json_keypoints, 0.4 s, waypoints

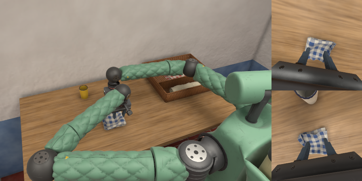R 708 283 91, -5 5 -100, -15 -99 -4, 45. L 606 300 89, 21 1 -98, 13 99 4, 45. Base. Camera -225 696 1019, 67 -40 -63, -49 -87 4
{"right": {"points": [713.4, 277.5, 210.3, 712.4, 315.4, 91.9, 702.9, 250.9, 89.3]}, "left": {"points": [580.9, 298.5, 206.2, 609.7, 332.1, 90.1, 601.3, 267.6, 87.5]}, "base": [0.0, 0.0, 0.000]}

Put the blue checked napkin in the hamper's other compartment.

{"right": {"points": [705.7, 250.3, 181.9, 705.4, 289.1, 63.7, 695.9, 224.6, 60.6]}, "left": {"points": [570.4, 271.2, 177.3, 604.1, 304.8, 62.4, 595.6, 240.4, 59.5]}, "base": [0.0, 0.1, 0.000]}
